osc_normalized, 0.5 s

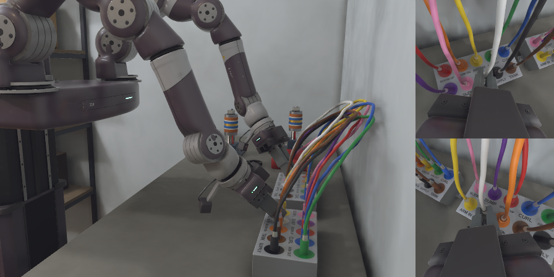R 549 -57 949, 58 43 -69, 59 -81 0, 13. L 558 194 973, 58 -30 -75, -47 -88 -1, 8. Base. Camera 612 -810 1257, -27 94 -20, 96 27 0

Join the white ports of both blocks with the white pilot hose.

[0.030, 0.002, 0.066, 0.026, -0.038, -0.003, 1.00, 0.024, 0.009, 0.065, -0.021, -0.039, -0.004, 1.00, 0.000, 0.000, 0.000]
